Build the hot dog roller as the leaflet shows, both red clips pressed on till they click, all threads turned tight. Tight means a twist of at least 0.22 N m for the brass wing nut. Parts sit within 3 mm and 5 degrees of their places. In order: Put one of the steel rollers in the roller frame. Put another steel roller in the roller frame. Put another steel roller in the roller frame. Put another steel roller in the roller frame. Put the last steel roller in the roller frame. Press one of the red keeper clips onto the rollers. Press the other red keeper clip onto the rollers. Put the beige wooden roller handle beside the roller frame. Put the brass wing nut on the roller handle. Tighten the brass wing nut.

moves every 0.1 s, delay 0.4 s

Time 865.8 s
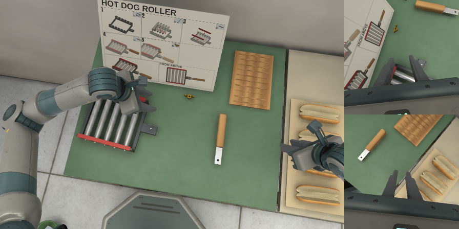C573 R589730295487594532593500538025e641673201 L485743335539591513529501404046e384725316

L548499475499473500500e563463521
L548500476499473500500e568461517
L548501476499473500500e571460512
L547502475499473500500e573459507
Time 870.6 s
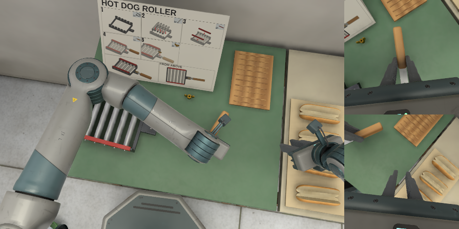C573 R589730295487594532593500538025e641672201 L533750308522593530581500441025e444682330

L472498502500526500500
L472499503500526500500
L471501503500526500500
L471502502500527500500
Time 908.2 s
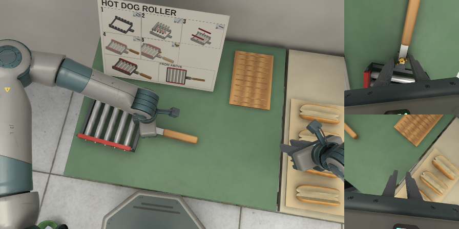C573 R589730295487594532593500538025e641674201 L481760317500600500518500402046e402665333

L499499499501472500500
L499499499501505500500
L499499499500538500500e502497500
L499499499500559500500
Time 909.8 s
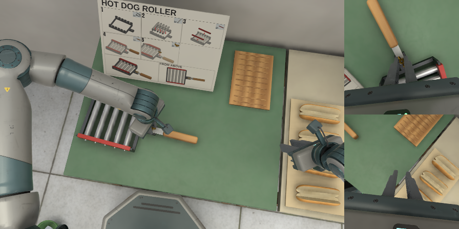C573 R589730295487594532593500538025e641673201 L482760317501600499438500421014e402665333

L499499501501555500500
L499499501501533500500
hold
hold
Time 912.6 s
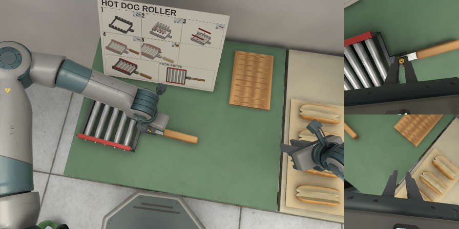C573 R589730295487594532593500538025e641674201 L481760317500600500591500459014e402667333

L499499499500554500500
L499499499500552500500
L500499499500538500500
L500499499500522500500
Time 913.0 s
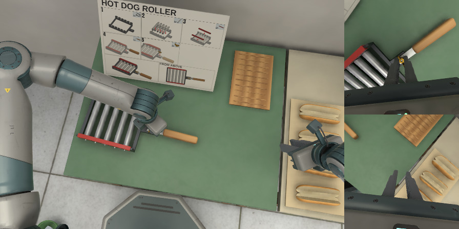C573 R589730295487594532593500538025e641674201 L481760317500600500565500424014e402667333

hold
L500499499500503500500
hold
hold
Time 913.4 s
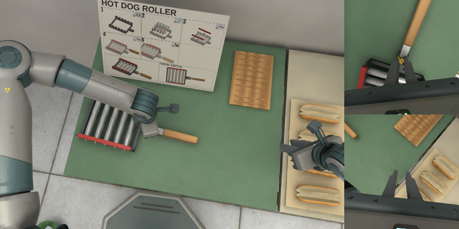C573 R589730295487594532593500538025e641674201 L481760317500600500520500402014e402666333

L499499499500508500490e502497500
L499499499500516500500
L500499499500523500500
L500499499500526500500
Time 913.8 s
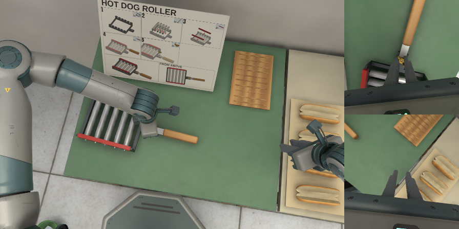C573 R589730295487594532593500538025e641674201 L481760317500600500515500401014e402666333

L500499499500527500500
L500499499500527500500
L500499499500527500500
L500499499500527500500
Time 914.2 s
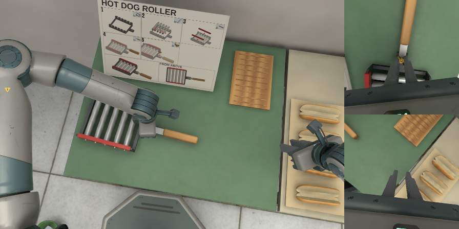C573 R589730295487594532593500538025e641674201 L481760317500600500499500400014e402665333

L499499499500527500500e502497500
L499499499500528500500
L499499499500528500500
L500499499500527500500
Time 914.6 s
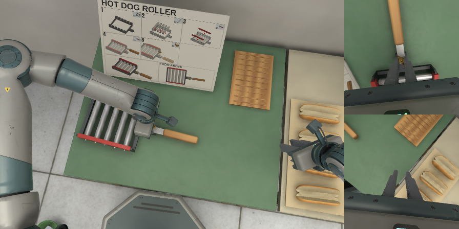C573 R589730295487594532593500538025e641674201 L481760317500600500471500404014e402665333

L500499499500520500500
hold
hold
hold
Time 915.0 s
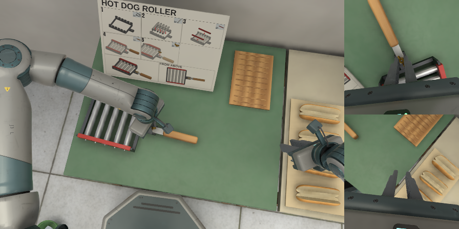C573 R589730295487594532593500538025e641673201 L481760317500600500445500416014e403665333

hold
hold
L499499500500500500532
L499498500
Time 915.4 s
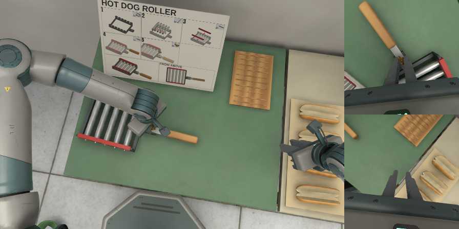C573 R589730295487594532593500538025e641673201 L481760317500600500435500424014e403664333

L499490500500499500500
L498480499
L496469499503494497500
L492464498505489494500e479475493
L487462496507484492500
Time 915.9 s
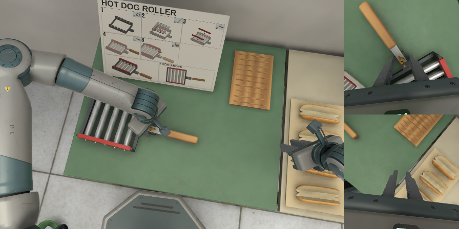C573 R589730295487594532593500538025e641673201 L481760317500600500435500424046e403664333

L482464494509482491500
L477466493510481490500
L475469492510481491500
L474470492510482491500
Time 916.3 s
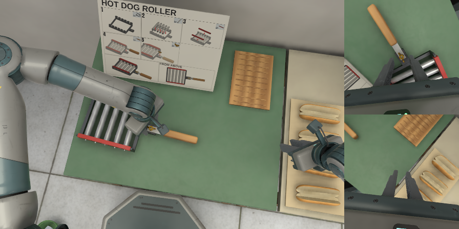C573 R589730295487594532593500538025e641673201 L480752317503600503440504420046e400660332

L475472493509484493500
L481479495507488495500
hold
hold
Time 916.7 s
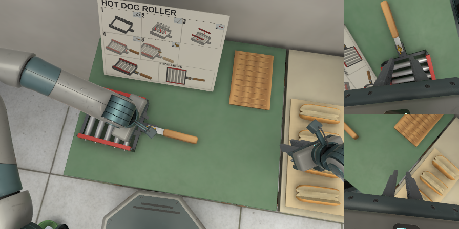C573 R589730295487594532593500538025e641674201 L474741316512598515459518411046e389652329

hold
hold
hold
hold
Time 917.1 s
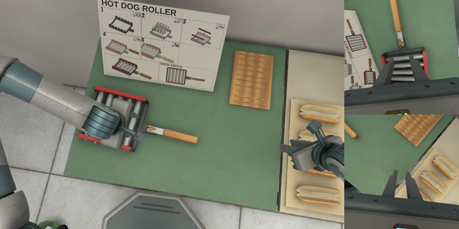C573 R589730295487594532593500538025e641674201 L468735315515596524471527408046e381649326

hold
hold
hold
hold
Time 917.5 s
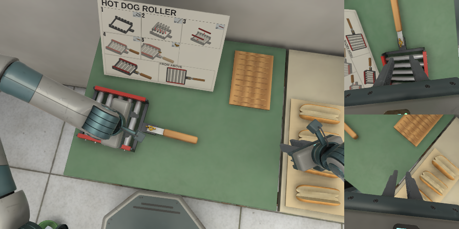C573 R589730295487594532593500538025e641674201 L468735315515596524472527408046e381648325

hold
hold
hold
hold
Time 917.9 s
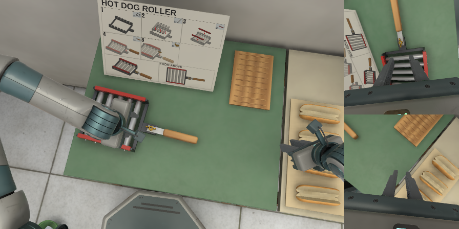C573 R589730295487594532593500538025e641674201 L468735315514596524472527408046e381648325

done
